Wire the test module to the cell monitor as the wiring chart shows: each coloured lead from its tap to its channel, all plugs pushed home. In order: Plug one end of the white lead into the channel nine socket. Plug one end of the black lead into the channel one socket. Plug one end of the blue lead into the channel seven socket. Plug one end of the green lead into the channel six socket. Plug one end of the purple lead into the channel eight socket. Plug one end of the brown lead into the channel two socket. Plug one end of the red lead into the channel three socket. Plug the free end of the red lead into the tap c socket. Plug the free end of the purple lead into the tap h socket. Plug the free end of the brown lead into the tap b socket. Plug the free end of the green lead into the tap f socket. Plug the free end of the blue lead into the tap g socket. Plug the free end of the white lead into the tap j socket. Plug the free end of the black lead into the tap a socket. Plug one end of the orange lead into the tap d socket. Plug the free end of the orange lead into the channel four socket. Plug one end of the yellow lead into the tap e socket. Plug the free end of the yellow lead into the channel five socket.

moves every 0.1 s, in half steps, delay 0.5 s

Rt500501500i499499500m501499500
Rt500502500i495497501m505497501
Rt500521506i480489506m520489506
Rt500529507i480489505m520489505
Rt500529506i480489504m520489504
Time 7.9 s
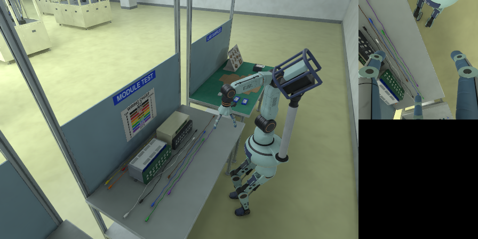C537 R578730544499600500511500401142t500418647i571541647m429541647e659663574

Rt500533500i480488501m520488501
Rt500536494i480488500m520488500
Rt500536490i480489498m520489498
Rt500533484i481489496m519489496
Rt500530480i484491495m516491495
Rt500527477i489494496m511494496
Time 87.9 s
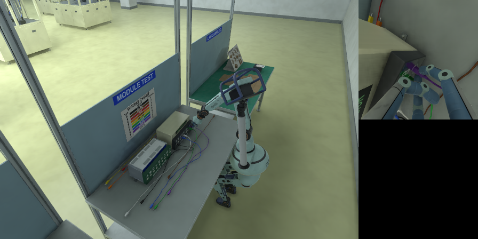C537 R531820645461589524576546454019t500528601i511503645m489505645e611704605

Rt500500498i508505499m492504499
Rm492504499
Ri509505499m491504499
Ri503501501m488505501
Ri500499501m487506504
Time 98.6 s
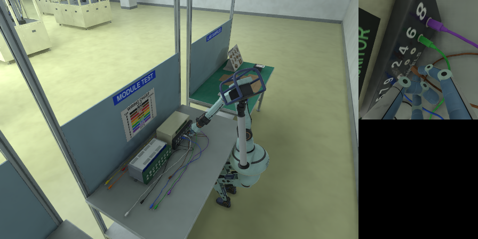C537 R524821621452584528572555457017t500527601i511502644m489502644e611704602

hold
R493500505499498498500
R489500509
R487498510
R486498508
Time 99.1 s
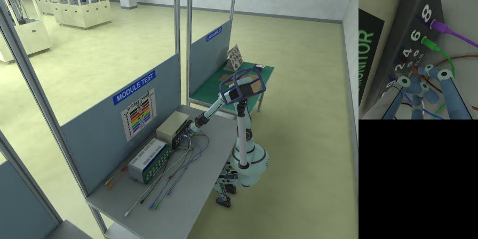C537 R522821622453584528572555457017t500528600i511502644m489502644e610704602

R486498508
R482498510
R481500511
R481500511
R486500508
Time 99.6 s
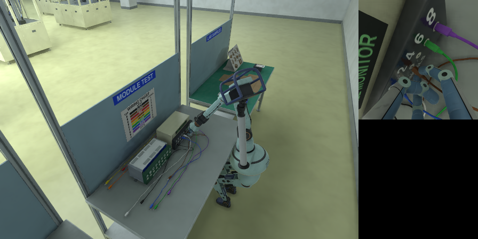C537 R521821624453584527573554458018t500527601i511504645m489505645e609705603

hold
R496502502
R505504498
R504504498
hold
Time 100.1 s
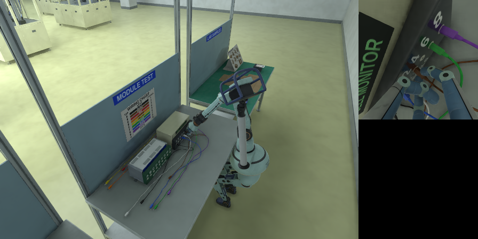C537 R518820625453584527573554458021t500528600i510508645m489509645e607705603

hold
Ri498501498m502501498
Ri508505499m492505499
hold
Rt500501501i508505498m492505498
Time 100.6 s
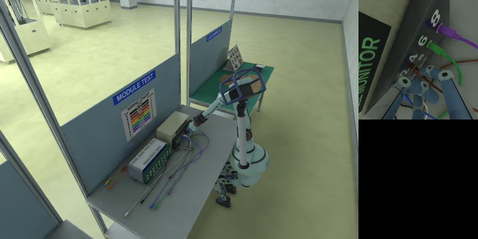C537 R519821624453584527573554458018t500527601i510505645m488505645e607705603

Ri503502501m498502501
Rt500501502i499500503m503499503
Rt500500501i496498502m506498502
Ri496499502m504498502
hold
Ri499500501
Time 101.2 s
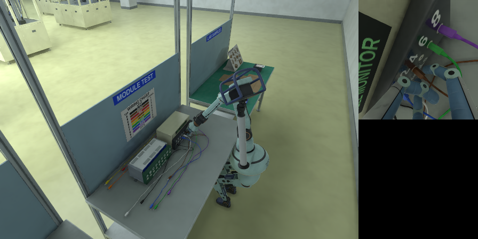C537 R519821624453584527573554458031t500528601i518510643m480510643e607705603

hold
hold
R506478499
R512450503500502500500
R515428520500510500500
R515416535500516500500
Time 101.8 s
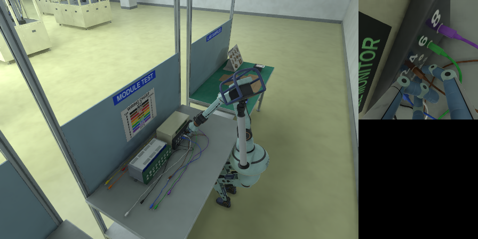C537 R519821624453584527573554458027t500528602i515509647m484509647e607705603

R515410544500524500500
R515408550503532501500
R511412556503536501500
R507420565503536501500
R500432579503536501500
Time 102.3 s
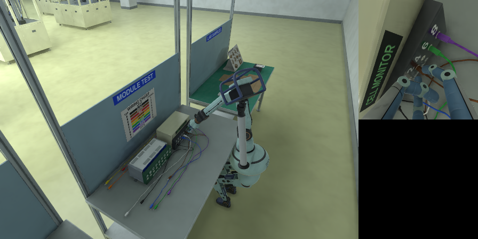C537 R521811626454584528571554456026t500528602i515509647m485509647e616703602

R493446588503536501500
R487466595502536499500
R481480602504536498500
R473498603504536500500
R469512603505536502500
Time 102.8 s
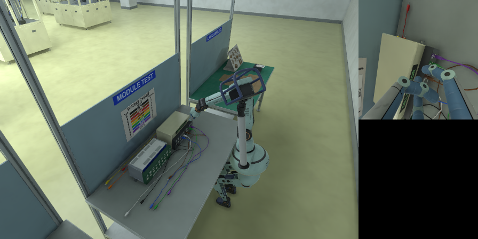C537 R525788641462583540556555438026t500528602i515509647m485509647e626701600

R467528600504536500500
R467542593504536500500
R465556585504536500500
R463566580504534500500
R461574571504534500500
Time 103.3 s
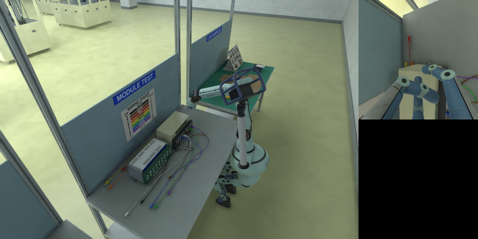C537 R521779666477583551533556424026t500528602i515509647m485509647e613704604

R463578566504534500500
R463582564504536500500
R462580563504534500500
R462582563504534500500
R466580561504532500500
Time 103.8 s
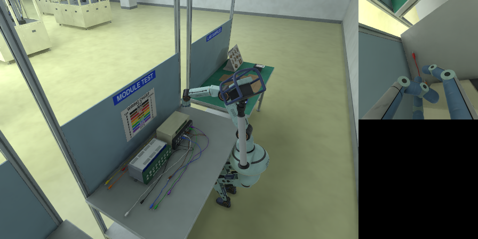C537 R513790691496582557506557418026t500528602i515509647m485509647e589716617

R474574551504520500500
R479564537503508501500
R487548521
R493540510
R497522503
